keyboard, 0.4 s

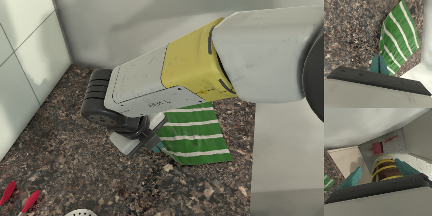R 574 414 351, 0 100 0, 93 0 -37, 110. L -10 569 372, 28 92 27, 70 -39 60, 3. Camera 1537, 1 76 65, 100 -1 0

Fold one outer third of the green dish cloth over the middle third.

L> a31 f29 s29 i10 e1 l11 x1
